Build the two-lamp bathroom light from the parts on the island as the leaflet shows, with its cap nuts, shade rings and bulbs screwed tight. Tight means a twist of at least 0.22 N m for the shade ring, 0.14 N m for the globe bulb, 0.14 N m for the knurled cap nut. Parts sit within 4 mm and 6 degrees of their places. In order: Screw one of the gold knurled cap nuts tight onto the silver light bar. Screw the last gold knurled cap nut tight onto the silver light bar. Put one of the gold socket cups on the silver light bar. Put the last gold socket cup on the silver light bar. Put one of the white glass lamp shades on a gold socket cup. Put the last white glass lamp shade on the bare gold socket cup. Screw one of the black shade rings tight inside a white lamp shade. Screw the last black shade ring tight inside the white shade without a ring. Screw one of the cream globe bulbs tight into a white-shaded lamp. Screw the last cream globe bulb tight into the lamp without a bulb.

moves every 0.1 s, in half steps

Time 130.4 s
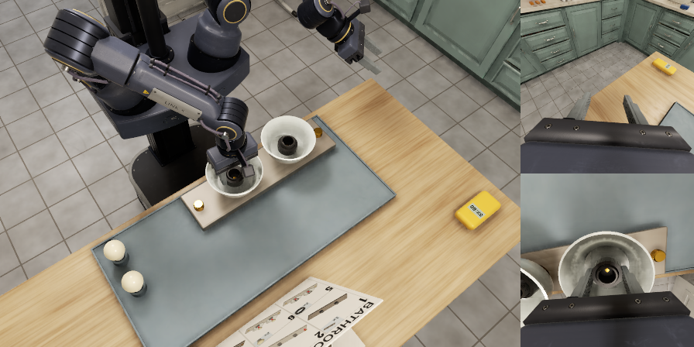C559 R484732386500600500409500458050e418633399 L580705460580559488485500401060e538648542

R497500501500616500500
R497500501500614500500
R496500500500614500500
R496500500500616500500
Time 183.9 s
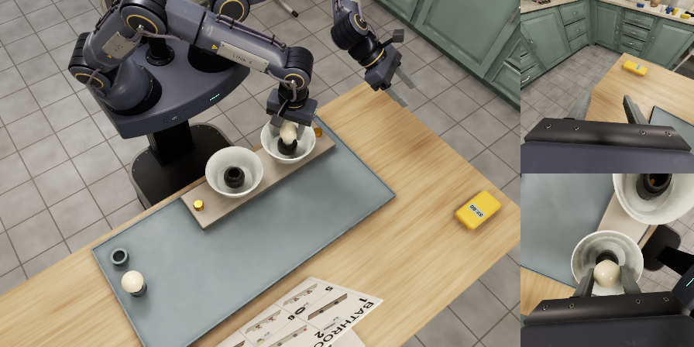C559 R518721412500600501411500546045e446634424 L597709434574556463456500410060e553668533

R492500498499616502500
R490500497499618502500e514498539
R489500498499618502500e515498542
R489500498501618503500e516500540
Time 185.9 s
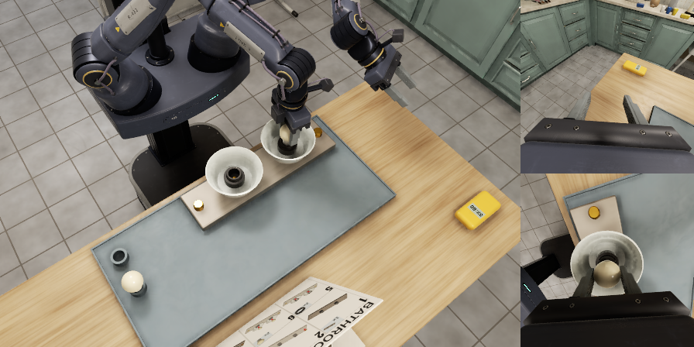C559 R518722411501600500540500408046e457639456 L597709434574556463456500410060e552668533

R495500501500558500500
R495500501500560500500e513518517
R497498501500558500500
R497498501500556500500
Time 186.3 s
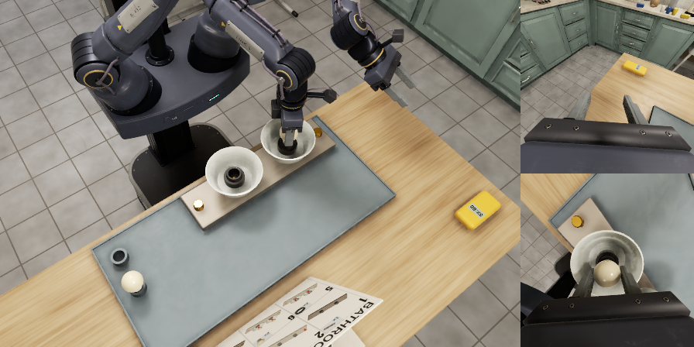C559 R518722411500600500501500400046e459642460 L597709434574556463456500410060e552669533

R497498501500554500500
R497498501500536500500
R498498499500516500500
hold
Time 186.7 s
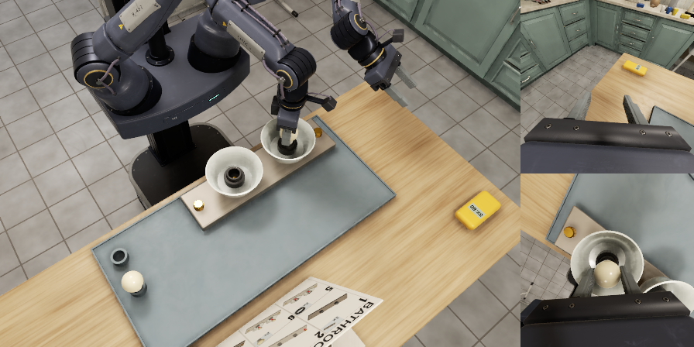C559 R518722411500600500477500403045e460643461 L597709434574556463456500410060e552669533

hold
R496500500500502500514
R496500500500502500510
hold
hold
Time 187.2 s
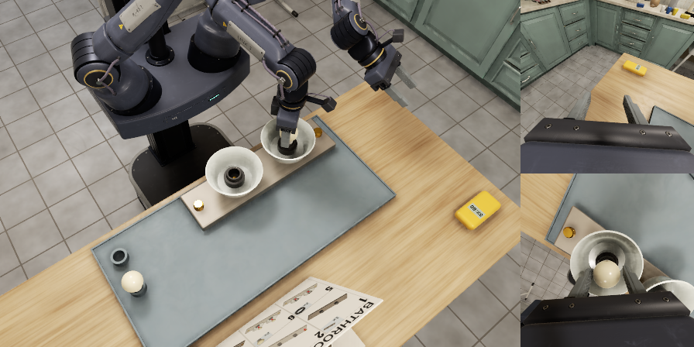C559 R517722411500600500476500403059e460643461 L597709434574556463456500410060e552669533

R499494502
R499478502
R497460501500500500503
R493446496
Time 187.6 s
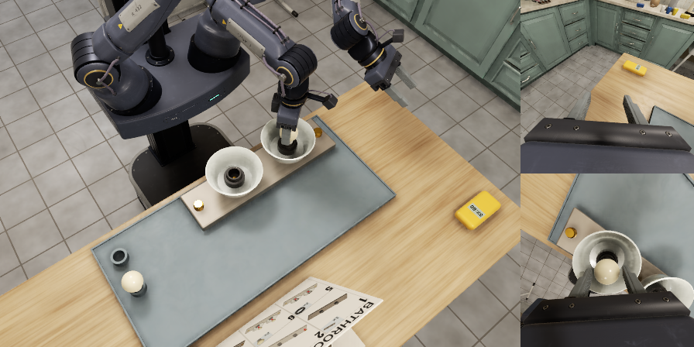C559 R518718411500600500476500403055e459642461 L597709434574556463456500410060e552669533

R486442489500494500500
R467450470500474500500
R445460448500454500500
R429470431501440498500e466460460
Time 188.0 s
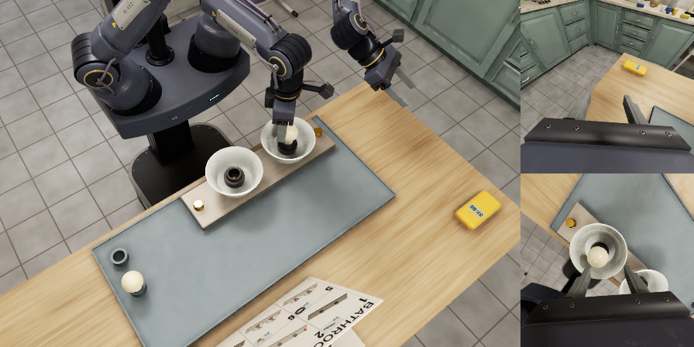C559 R513709407500600500488500401062e454636456 L597709434574556463456500410060e552669533

R423478423501432498500
R418486420500426500500
R420492421500426500500
R420494421498426499500
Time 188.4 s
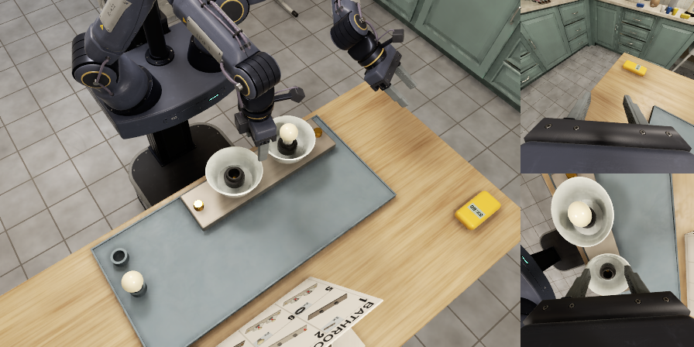C559 R496705389500600501542500409062e445628445 L597709433574556463456500410060e553668533

R418496420500426500500
R418500422499426502500
R417502417499424502500
R421504422500426500500
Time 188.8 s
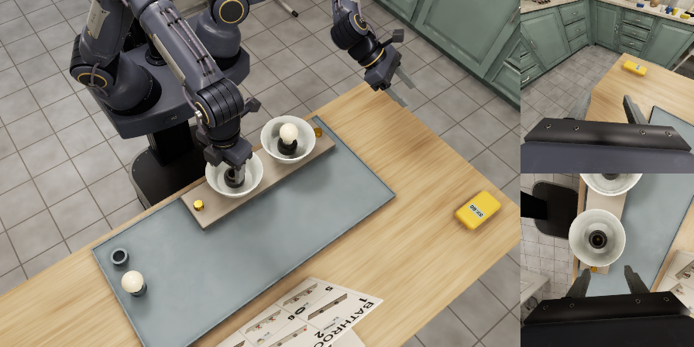C559 R479705371500600500583500445062e435624432 L597709434574556463456500410060e553668533

R421504422500428500500e463498442
R418506422498428499500e463502445
R420510421498428499500
R418512420500426500500
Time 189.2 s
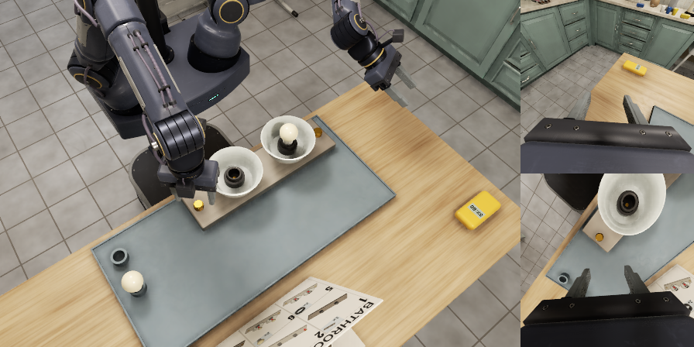C559 R463707355500600500600500494062e426624420 L597709434574556463456500410060e553669533

R420512421500426500500
R418516420500424500500
R422518424500428500500
R422524424500426500500
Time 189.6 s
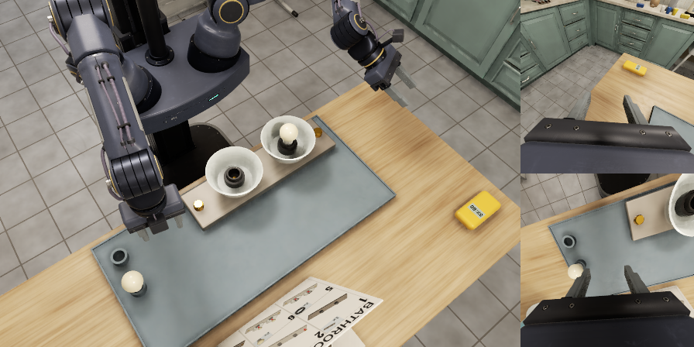C559 R448709340500600501591500541062e418627407 L597709433574556463456500410060e552669533

R424528425498428499500
R428534430498432499500
R439538439497438501500
R458538461499456502500
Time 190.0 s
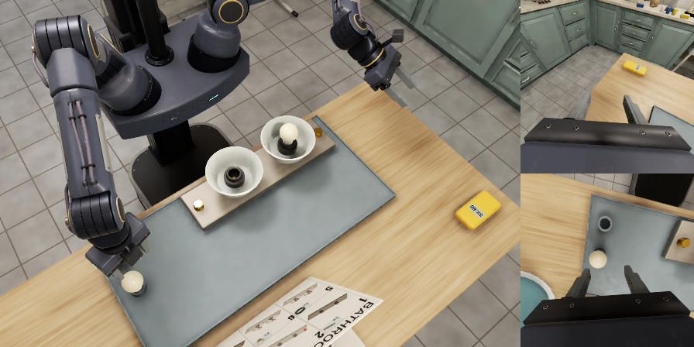C559 R432717323500600500556500583062e412634395 L596708433574556463456500410060e552669533

R479530480500476500500
R490516494
R494506499498496499500
hold
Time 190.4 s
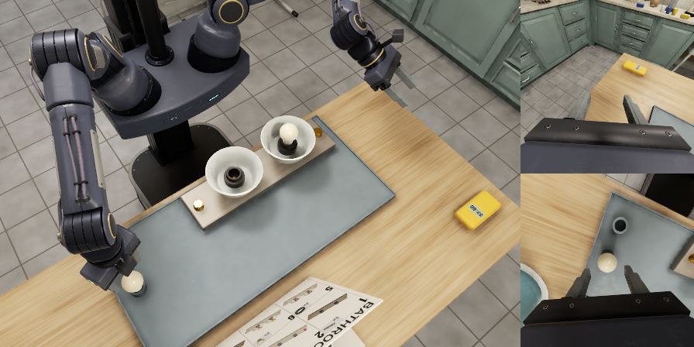C559 R429722320500600500546500589062e411637392 L596709433574556463456500410060e552668533

R499500502
hold
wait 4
R501500503
hold
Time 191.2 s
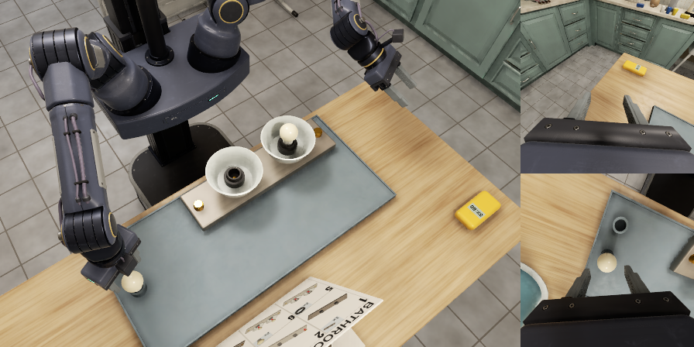C559 R429722320500600500546500589062e411637392 L596709433574556463456500410060e552668533

hold
hold
R499518502
R500538500e515514490
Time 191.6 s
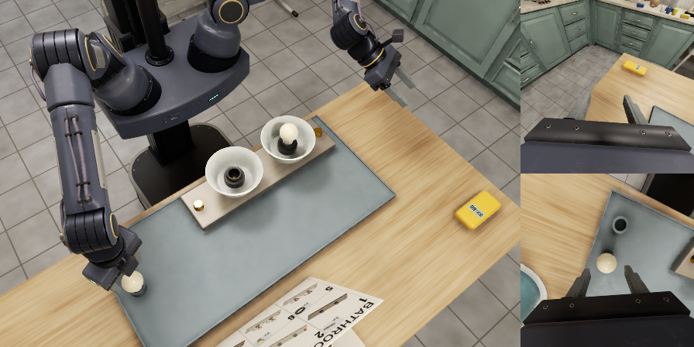C559 R429724320500600500546500589062e411637392 L596708433574556463456500410060e552668533

R499554502
R499556502
R499548502
R499538502
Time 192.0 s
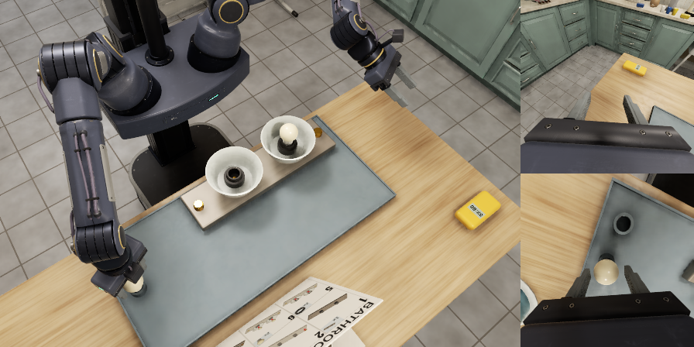C559 R429735320500600500546500589062e414641389 L596709433574556463456500410060e552668533

R499524502
hold
hold
R497496501500500500479
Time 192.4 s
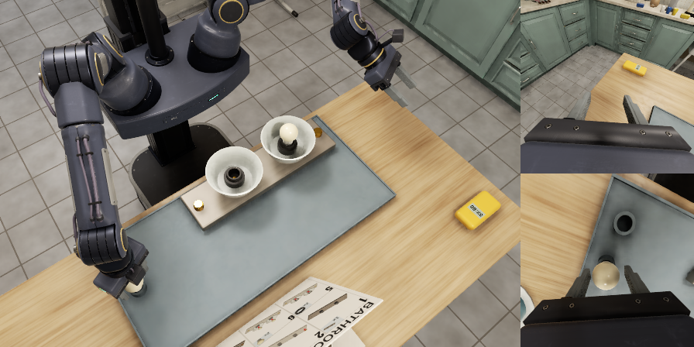C559 R429737320500600500546500589062e414642388 L596709433574556463456500410060e552668533

hold
hold
hold
hold
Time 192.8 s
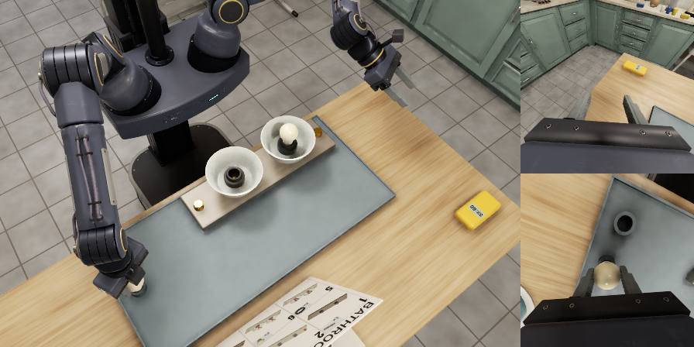C559 R429737320500600500546500589045e414642388 L596709433574556463456500410060e552668533

hold
hold
R499500502500500500495
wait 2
R499480502
R499460502
R499444502
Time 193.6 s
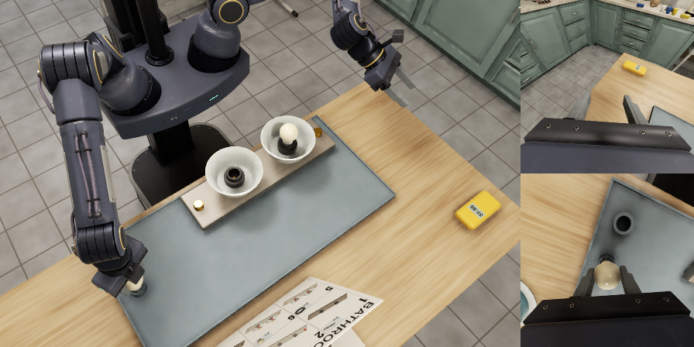C559 R430733320500600500546500589045e414641389 L597709433574556463456500410060e552668533

R503444507500494500500
R517442522500472500500
R534450544500444500500
R548456564500418500500
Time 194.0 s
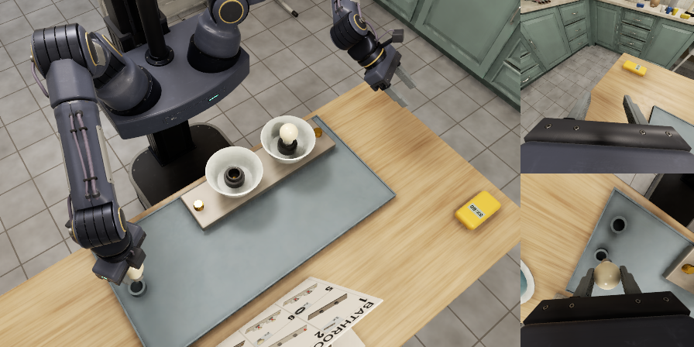C559 R433722325500600500527500596045e411635394 L596709433574556463456500410060e552668533

R558462575500400500500
R564466579500392500500
R564472579500394500500
R565476582500390500500e495478532
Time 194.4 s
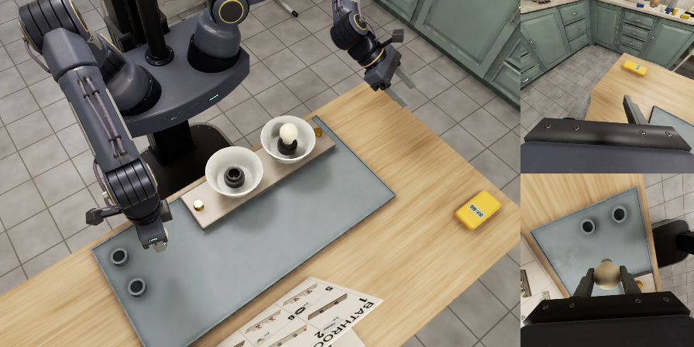C559 R446715340500600499455500589045e408627403 L597709433574556463456500410060e553668533

R563478581502392501500
R563480581502394501500
R567482583501392498500
R566486584501392498500
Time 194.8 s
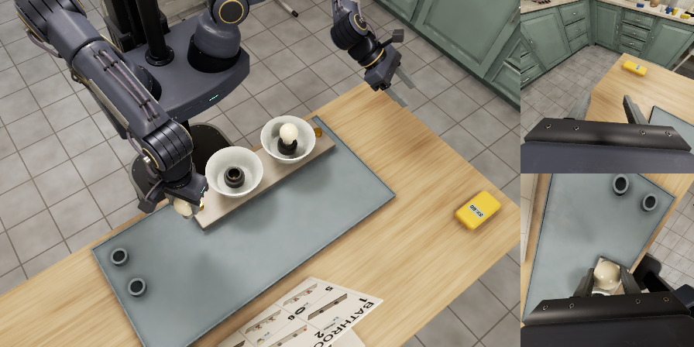C559 R460711357500600500405500531045e407624408 L597709433574556463456500410060e553669533

R565488582500392500500
R565492582500392500500
R563496581500396500500
R562502580501398498500
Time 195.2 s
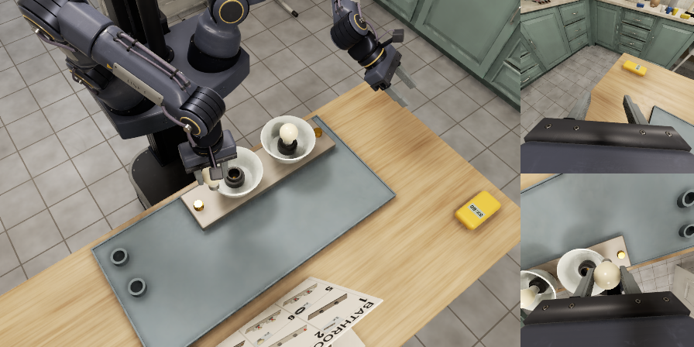C559 R472710372500600499407499463045e409624409 L597709434574556463456500410060e553669533

R556508574501404498500e529506499
R537516551500432500500
R523518531500458500500
R509514512501482498500
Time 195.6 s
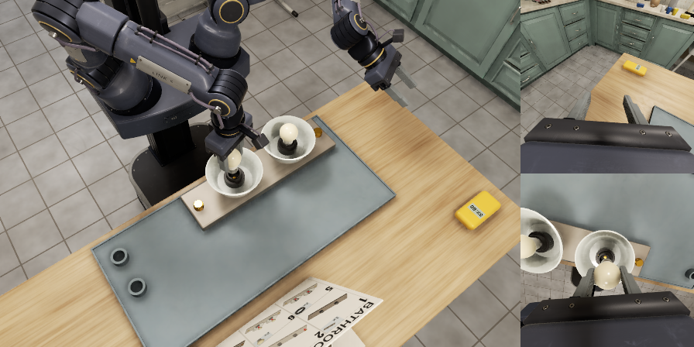C559 R483713386500600499445499416045e414625408 L597709434574556463456500410060e553668533

hold
hold
R497498501500500500500
hold
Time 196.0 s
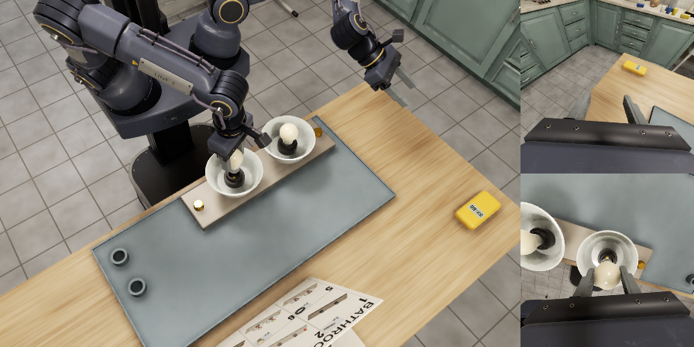C559 R484714386500600500448500415045e414625408 L597709434574556463456500410060e553668533

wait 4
R496500500
hold
hold
hold
R496506500
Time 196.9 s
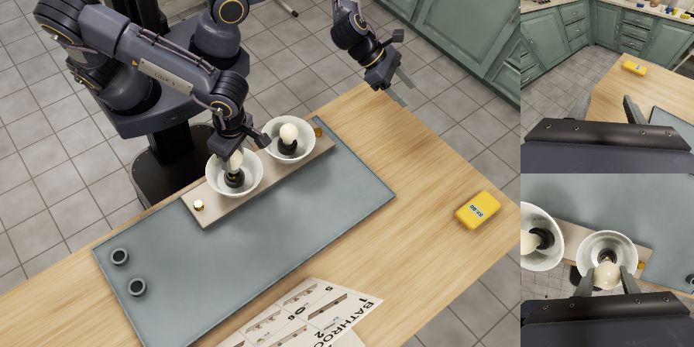C559 R484714386500600500448500415045e414625408 L597709434574556463456500410060e553668533

R494514499
R495520497
R496520500
R497518501
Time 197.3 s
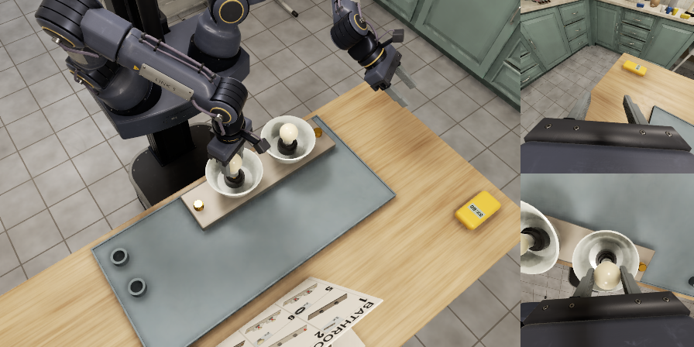C559 R483718386500600500448500415045e415626407 L597709433574556463456500410060e553668533

R499514502
R497508501
hold
hold
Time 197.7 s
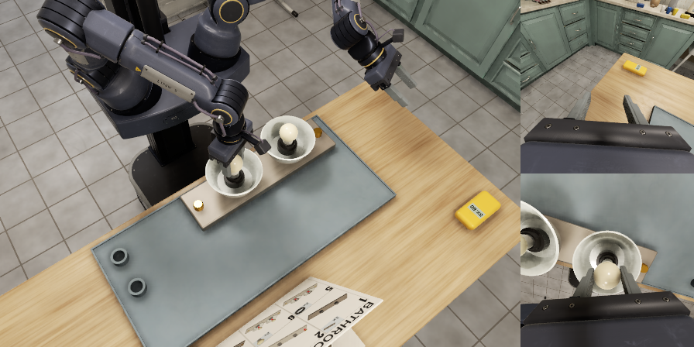C559 R484719386500600500448500415045e415627407 L597709434574556463456500410060e553668533

R494502499500546500500
R494502499500592500500
R493502500500614500500
R493502500500616500500
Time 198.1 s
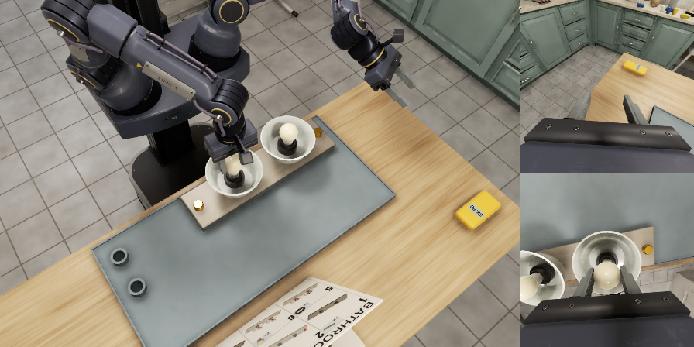C559 R484719386500600499408500461045e417625409 L597709434574556463456500410060e553669533

R493502500500618500500
R492502502500616500500e519492530
R492502502500618500500
R493502503500614500500
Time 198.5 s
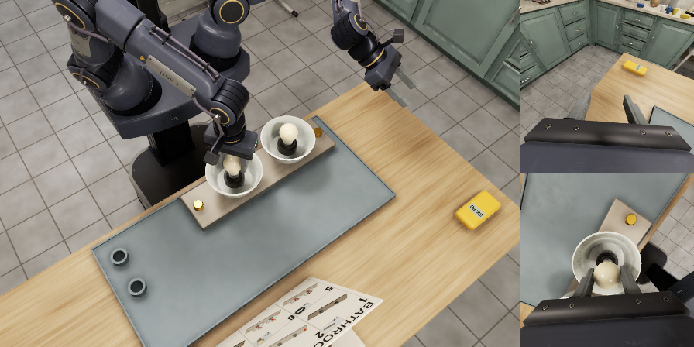C559 R484719386500600499405500532045e420624415 L597709434574556463456500410060e552669533

R492502505500616500500
R492502505500618500500
R494500506500616500500e523496531
R494500506502618501500e527496533
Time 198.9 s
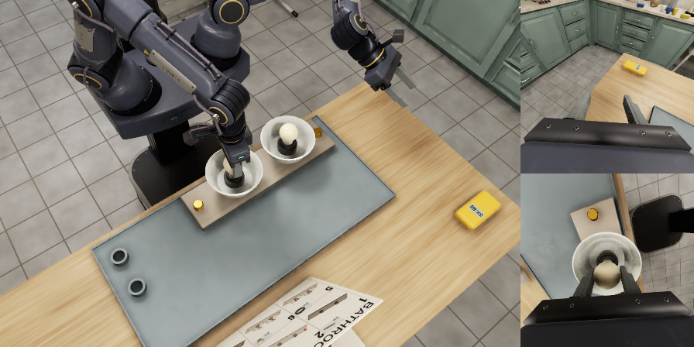C559 R484720386500600499469501595045e424622421 L597709433574556463456500410060e552669533

R495500504502616501500e527498533
R497500505502618501500
R497500505500620500500
R497500505500620500500
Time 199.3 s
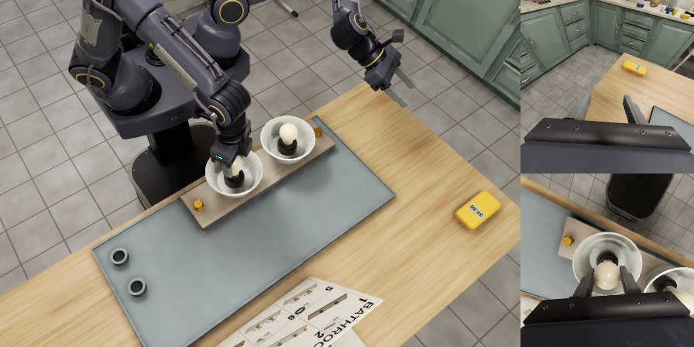C559 R484720386500600499551501586045e429622428 L597709433574556463456500410060e552668533

R497498505500616500500
R498498503502616501500e532506536
R498498503503618499500
R499498502501616498500
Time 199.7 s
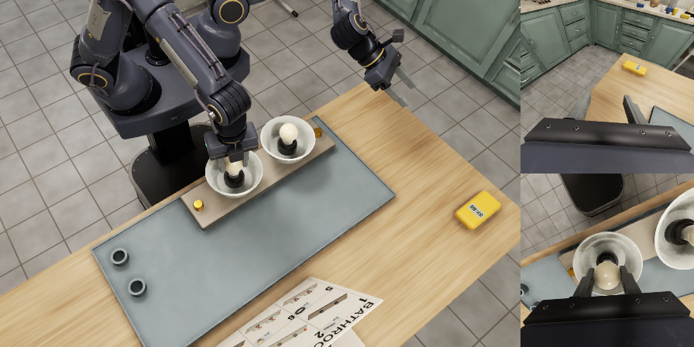C559 R484720386500600500598500520045e435623434 L597709434574556463456500410060e552668533

R499498502500616500500
R499498502500614500500e535516538
R500498500498616499500
R498498499498618499500
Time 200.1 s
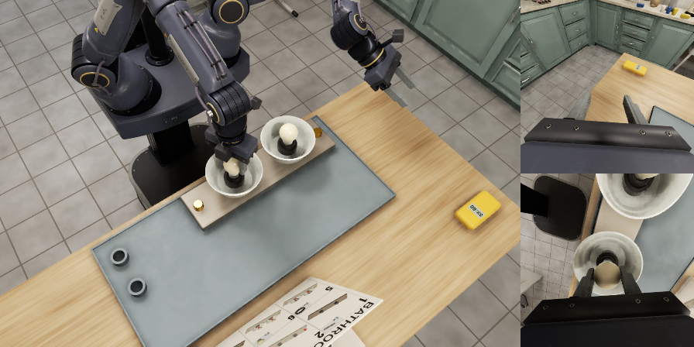C559 R484720386500600500581500441045e441626442 L597709434574556463456500410060e552669533

R498498499498614499500
R498498499500616500500
R497498498500616500500e539528536
R497498498498616499500
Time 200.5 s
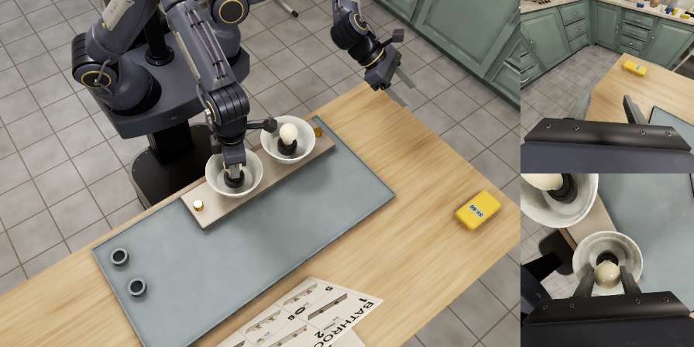C559 R484720386500600501510501400045e448631449 L597709434574556463456500410060e552668533

R497498498500614500500
R494498499499614502500
R494498499499614502500
R494498499499606502514
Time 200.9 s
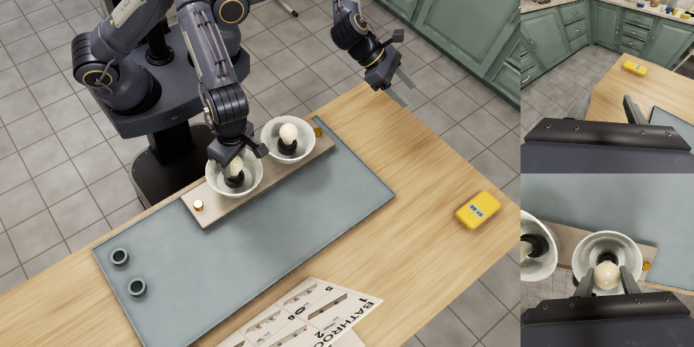C559 R484720386500600501434501425045e455637455 L597709434574556463456500410060e553668533

R494498499497568501510
R494498499497526501500
hold
R497500501500492500500e504506500
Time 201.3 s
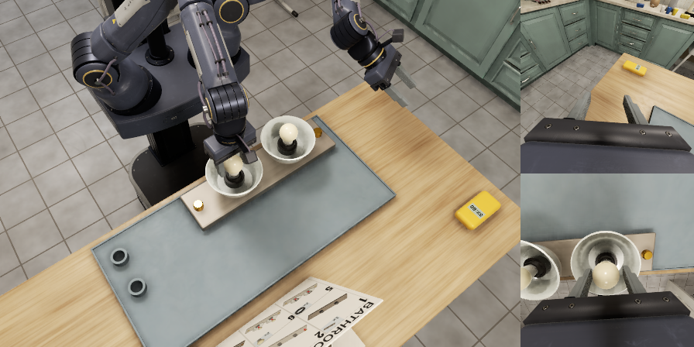C559 R483720386500600500420500440055e457639457 L597709433574556463456500410060e553668533

R497500501500454500500
R497500501500412500500
R497498501500392500500
R498498499500386500500
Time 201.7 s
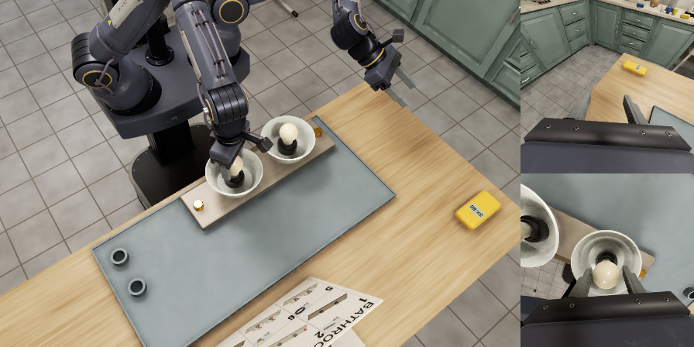C559 R483720386500600500469500405055e453635454 L597709433574556463456500410060e553668533

R500498500500384500500
R499498502500384500500e471476471
R498498503500386500500
R499498502500386500500
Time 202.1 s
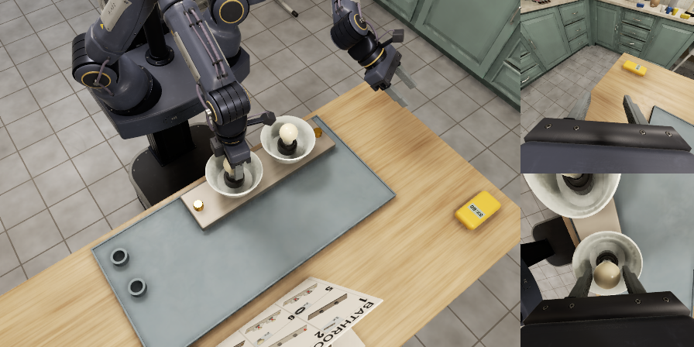C559 R484720386500600500550500414055e446629448 L597709434574556463456500410060e553669533

R497498501500384500500
R497498501500386500500
R496498502500384500500
R496498502500386500500e473488467
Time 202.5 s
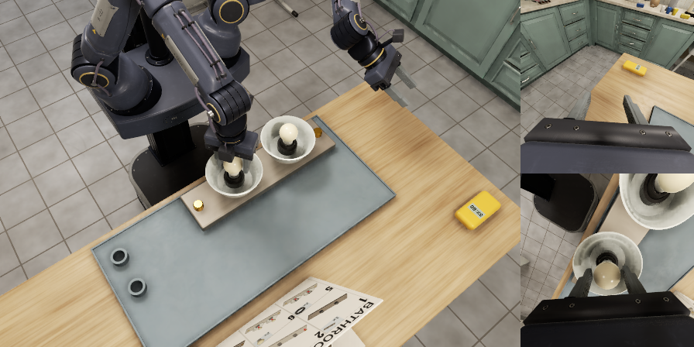C559 R484720386500600500598500480055e439625440 L597709434574556463456500410060e552669533

R496500502500386500500
R496500502500386500500
R497498501500386500500
R497498501500386500500
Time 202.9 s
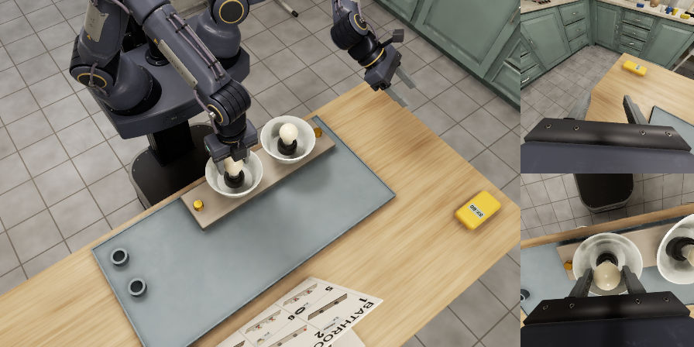C559 R484720387500600500581500559055e433623433 L597709434574556463456500410060e553669533

R497498501500384500500e478498468
R496498500500386500500
R496498500500384500500
R496500500500384500500
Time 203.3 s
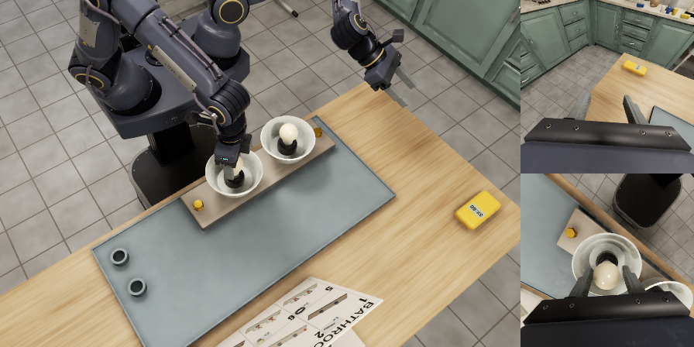C559 R483720386500600500511500599055e427622426 L597709434574556463456500410060e553669533

R497500501500386500500
R497498501500386500500e486504473
R497498501500384500500
R497498501500384500500
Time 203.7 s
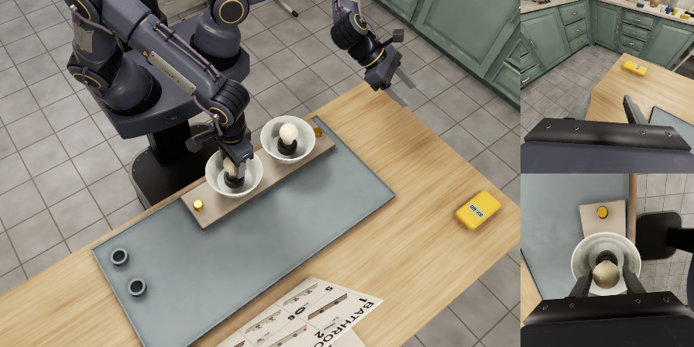C559 R483720386500600500434500575055e423623419 L597709434574556463456500410060e553668533

R497500501500386500500
R498498499500386500500
R497498501500388500500
R497498501500384500500e488508477
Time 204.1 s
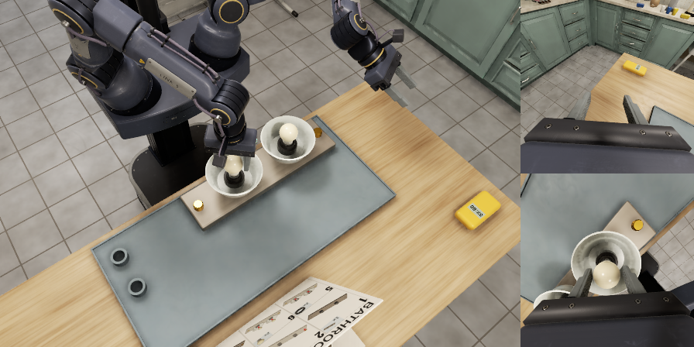C559 R483720386500600500400500501055e419624413 L597709434574556463456500410060e553669533

R497500501500384500500
R497500501500386500500
R497500501500386500500
R497498501500392500500
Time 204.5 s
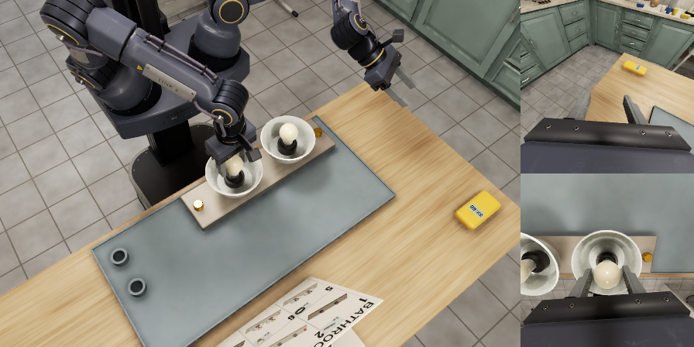C559 R483720386500600499431499427055e417626408 L597709434574556463456500410060e553669533

R497498501501432498500
R497498501501474498500
hold
R497500501500500500486
hold
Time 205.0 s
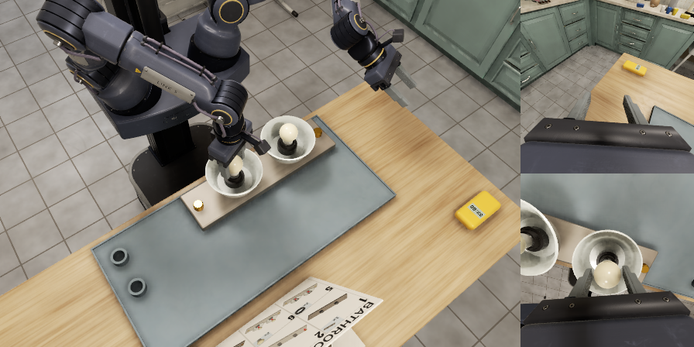C559 R483720386500600500448500414055e415627406 L597709434574556463456500410060e553668533

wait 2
R497498501
hold
R497498501500502500495
hold
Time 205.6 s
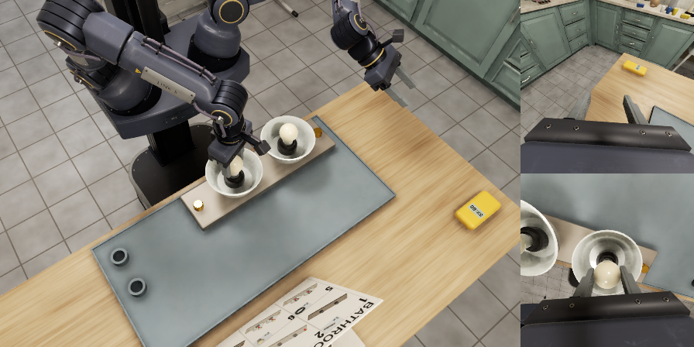C559 R483720386500600500448500415045e415627406 L597709434574556463456500410060e553668533

R497498501500500500500
hold
hold
R497498501500546500500
R497500501500592500500e516490524
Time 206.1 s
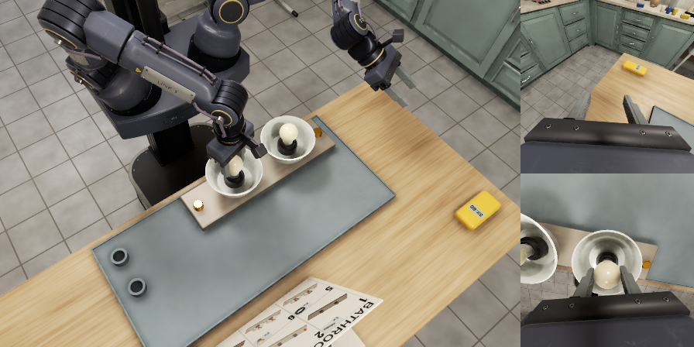C559 R483720386500600500431500428045e416627407 L597709434574556463456500410060e553668533

R497500501500612500500
R497500501500614500500
R497500501500616500500
R496500500500614500500
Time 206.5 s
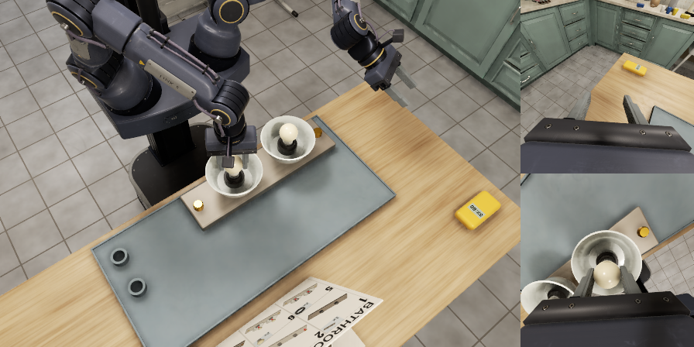C559 R484720386500600500400500502045e419624412 L597709434574556463456500410060e553668533

R496500500500614500500
R496500500500616500500
R496500500500614500500e523494531
R496500500500614500500
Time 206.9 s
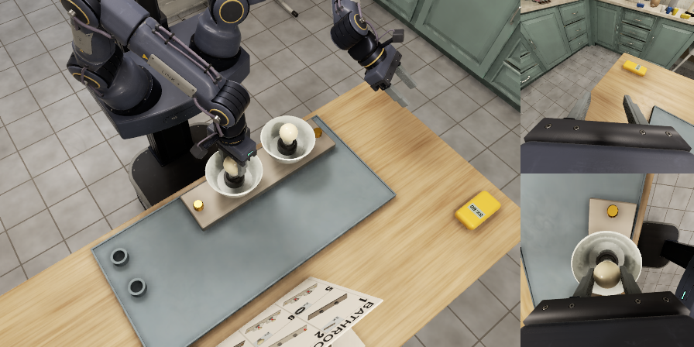C559 R484720386500600500434500575045e422623417 L597709434574556463456500410060e553668533

R494500499499616502500
R493500500499616502500
R493500500500616500500
R493500500500616500500
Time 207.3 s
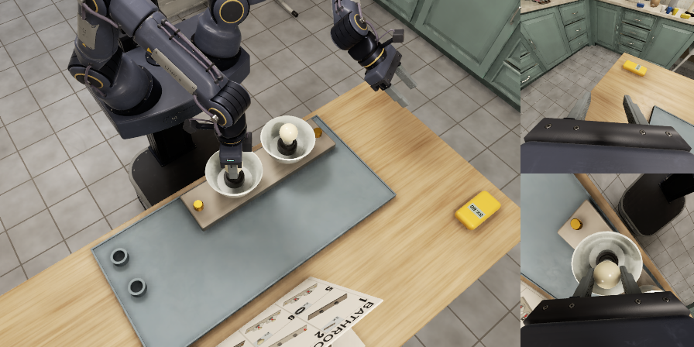C559 R484721386501600500512500599045e426622423 L597709433574556463456500410060e553668533

R495500501502618501500e529502537
R493500503501614503500
R493500503501614503500
R493500503502616501500
